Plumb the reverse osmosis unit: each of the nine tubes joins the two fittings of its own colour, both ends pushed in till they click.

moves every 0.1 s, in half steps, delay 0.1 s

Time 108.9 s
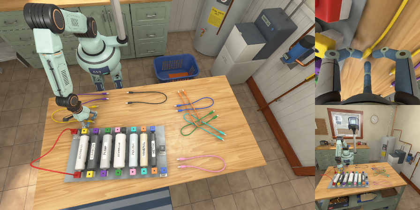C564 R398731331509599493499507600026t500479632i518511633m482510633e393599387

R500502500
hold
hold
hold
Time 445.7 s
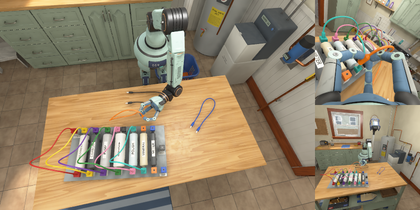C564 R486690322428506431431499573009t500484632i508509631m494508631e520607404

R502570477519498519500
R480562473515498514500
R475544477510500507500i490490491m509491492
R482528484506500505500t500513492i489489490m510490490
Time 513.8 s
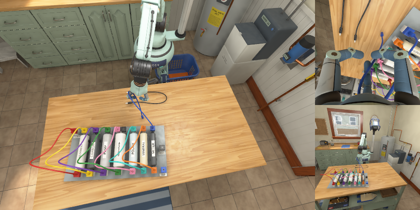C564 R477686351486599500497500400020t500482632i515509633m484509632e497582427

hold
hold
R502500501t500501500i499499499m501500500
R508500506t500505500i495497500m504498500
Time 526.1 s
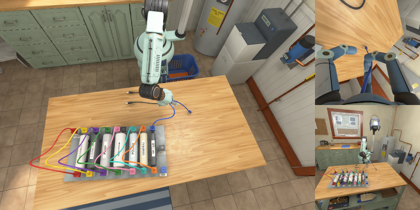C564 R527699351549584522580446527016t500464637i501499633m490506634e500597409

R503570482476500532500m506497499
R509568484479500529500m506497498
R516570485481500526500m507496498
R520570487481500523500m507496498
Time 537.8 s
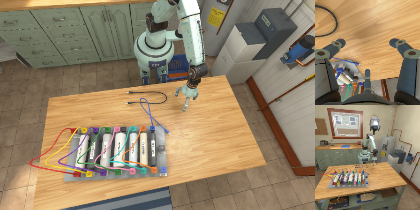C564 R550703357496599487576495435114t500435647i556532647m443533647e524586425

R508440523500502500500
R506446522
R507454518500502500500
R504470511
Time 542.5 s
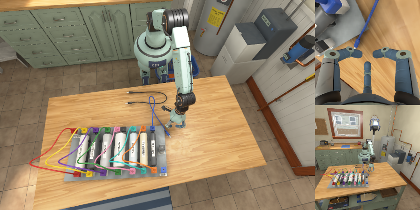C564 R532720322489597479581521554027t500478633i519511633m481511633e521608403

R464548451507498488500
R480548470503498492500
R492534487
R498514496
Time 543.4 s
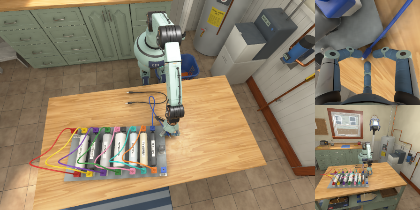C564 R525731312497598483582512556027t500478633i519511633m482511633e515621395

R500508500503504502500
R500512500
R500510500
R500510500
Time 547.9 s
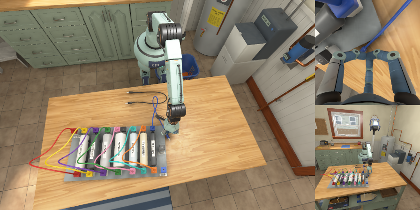C564 R525727312496599484583512555000t500490635i507500633m496506633e516619396

Rt500513489i484493487m515490486
Rt500509492i489495492m511493491
R500502500t500505495i493497495m506495494
R500514500t500500497i498500497m501498497
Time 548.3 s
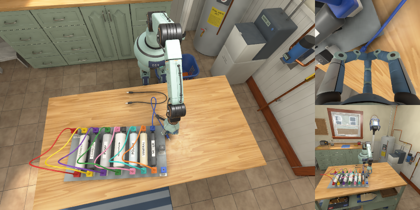C564 R525727312496599484583512555000t500493634i506502633m495504633e516619396

R500528500t500490500i508506499m490504499
R501530498t500484500i516510500m483508499
R501526498t500484500i516510501m484509500
R500516500t500491499i510506501
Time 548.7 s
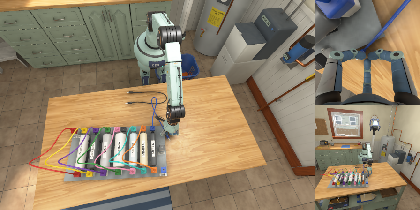C564 R525731312496599484583512555014t500483634i513506632m487507632e516622394

R499510502
Ri501501500
Rm500500501
Rt500501500m501500500
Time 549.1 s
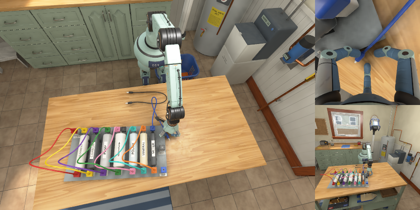C564 R525734312496599484583512555035t500474633i522512633m477513632e516623394

Ri499500500
R500494500m501500500
R500484500
R500476500
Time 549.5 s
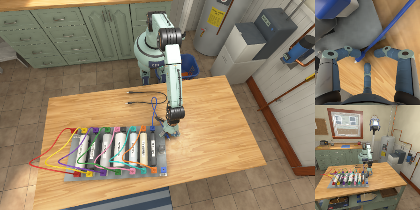C564 R525733312496599484583512555034t500475633i522512632m478513633e516622394

R500472500
R500474500
R500478500
hold
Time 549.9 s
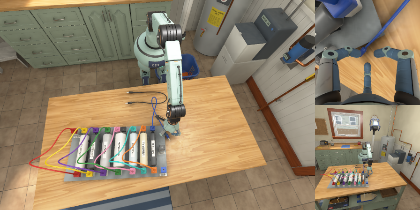C564 R525728312496599484583512555034t500475633i522512632m478513633e516620395

R501496498
hold
hold
R497516500t500504500i497499500m503498500
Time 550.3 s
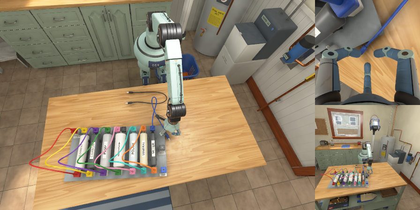C564 R525726312496599484583512555034t500475633i522512632m478513633e516619396

R497530500t500503499i496498498m504497498
R497526500t500503500i498499500m503498500
R498514499t500503498i494497497m506497497
Rt500499501i500500501m500500501
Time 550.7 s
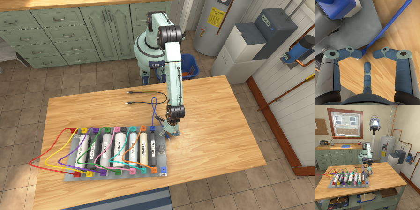C564 R525731312496599484583512555027t500478632i519511632m481510632e516621395

Rt500504498i494497497m506497497
Rt500499501i502501502m498501502
hold
hold
hold
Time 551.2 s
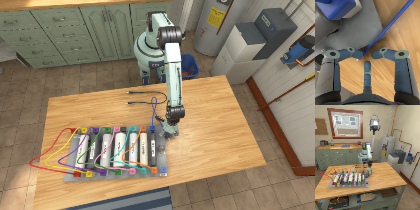C564 R525731312496599484583512555024t500479632i517510632m483510632e516622394

R500502497500504500500
R500502493498508499500
R503504490498510499500
R501504488498510499500
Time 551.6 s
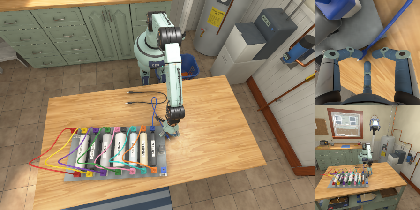C564 R525731311496599483585512552026t500478632i518510633m482510633e516623394

R501504488498512499500
R500502490498512499500
R502504491498508499500
R501506496497504500500
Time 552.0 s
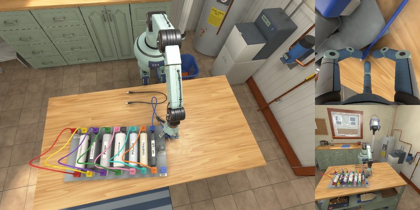C564 R525732309495598483589512545026t500478632i518510633m482510633e516625393

R501508498
R500510500
R500510500
R500508500
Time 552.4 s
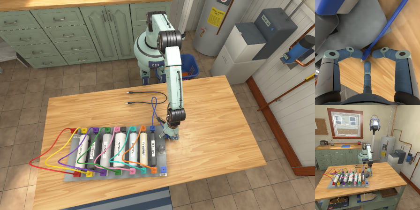C564 R525734308495598482589513543026t500478632i518510633m482510633e516626393

R500506500
R500506500
R500508500
R500500500t500500501
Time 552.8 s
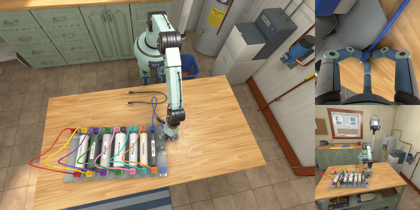C564 R525735308495598482589513543026t500479632i518510633m482510633e516627392

hold
hold
Rt500500501
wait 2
Rt500505500i496497500m505497500
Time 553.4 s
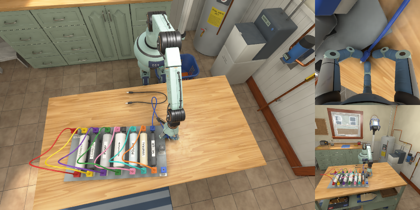C564 R525735308495598482589513543025t500479633i518510633m482510633e516627392

hold
Ri495497500m505497500
Rt500499500i499500500m502499499
Rt500504497i493496495m508496494
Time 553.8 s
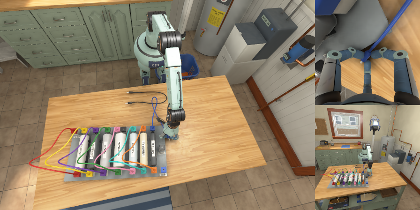C564 R525735308495598482589513543019t500483633i515509634m485509634e516627392

Rt500509494i487493490m514492489
Rt500513491i484491487m517489485
Rt500511494i492493494m512490490
R500500500t500511494i496492496
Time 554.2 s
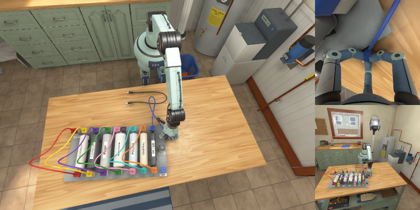C564 R525735308495598482589513543010t500483631i506508628m490508631e516627392

Ri498491496m509490491
R500502500t500511493i497490495m507492493
hold
Rt500512492i496489493m506491493
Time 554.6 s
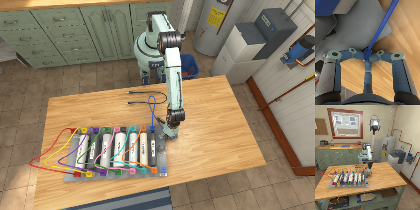C564 R525735308495598482589513543009t500484632i507508630m492507630e516627392

Ri496488493
R500504500t500513491
hold
hold
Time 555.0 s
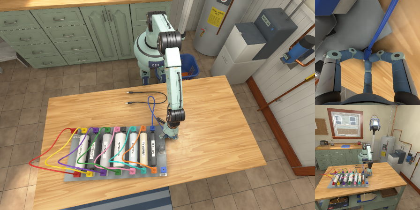C564 R525735308495598482589513543009t500484632i507508630m492506629e516627392

hold
R500500500t500512491i497487493m506491494
R500494500
R500486500
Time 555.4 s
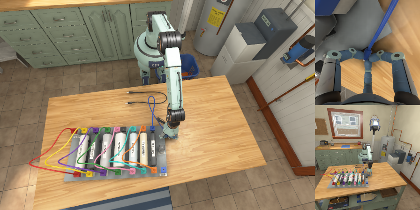C564 R525735308495598482589513543009t500483632i507508630m492506629e516627392

R500478500t500513490i497487493m505491494
R500472500t500512491i499487495m503492496
R500468500t500510493i502490497m499493498
R500470500m499493499
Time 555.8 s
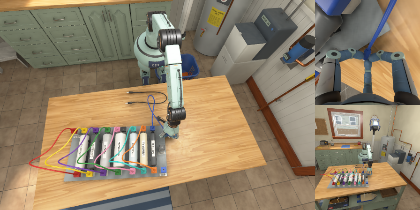C564 R525730308495598482589513543009t500483632i508507630m492506630e516624393

R500484500t500512491m499494499
R500496500i497491494m500498500
hold
Rt500509494i492489492m501501501
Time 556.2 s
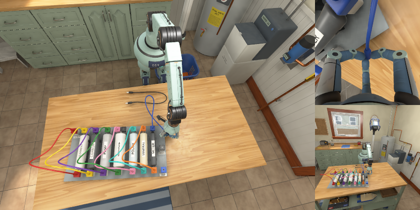C564 R525727308495598482589513543011t500486630i514507632m490500629e516622394

hold
hold
hold
Rm500502501
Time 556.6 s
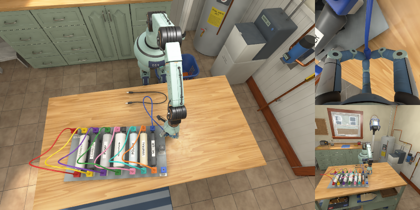C564 R525727308495598482589513543010t500486630i515507632m491501629e516622394

Rt500508494i491489491
hold
hold
hold
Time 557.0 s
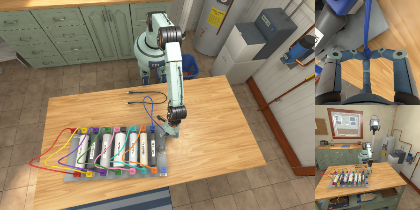C564 R525727308495598482589513543011t500486630i515506632m491502630e516622394

hold
Ri490489490m500502501
hold
hold
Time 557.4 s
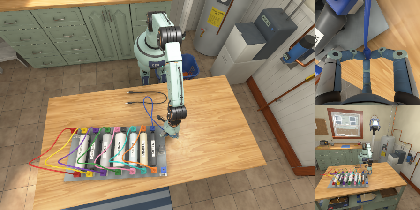C564 R525727308495598482589513543011t500486630i515506632m491504630e516622394

hold
hold
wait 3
Ri489489490m500500502
R503500500501496498500
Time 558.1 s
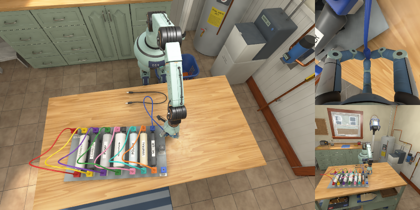C564 R525727308495598482589513543011t500486630i515506632m491504630e516622394

R514504501504486495500
R527510500506478492500
R534512501507472490500
R534510501506470489500
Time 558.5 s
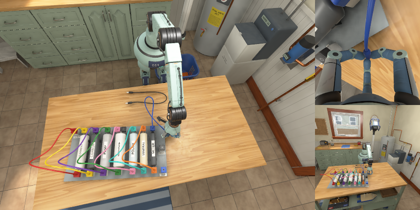C564 R528728309500599484585509551011t500485631i515506632m491504631e516624394

R532510501506472489500
R529510501506474492500i488489489
R518506499504484495500
R507502500
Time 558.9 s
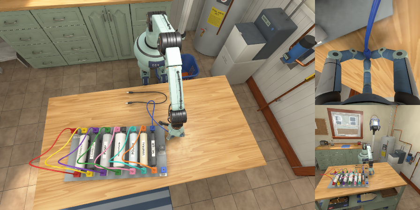C564 R535730309509599490573501568011t500485631i515506632m491504631e517628392

hold
Rm500501500
hold
hold
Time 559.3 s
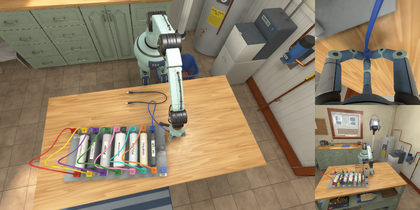C564 R536730309510599490571500570011t500485631i515506632m491504631e517629392

R500506500
R500510500
R498510499
R498508499i488489488m500501501
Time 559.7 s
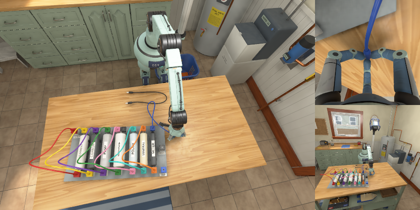C564 R536731309510599490571500570011t500485631i515506632m490505631e517629391

R500508500
R502508501
R500506500
R500506500
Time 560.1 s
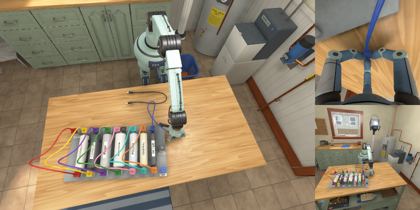C564 R536733309510599490571500570011t500485631i514507632m491505631e517631391

hold
hold
hold
hold
Rt500505496i492492492
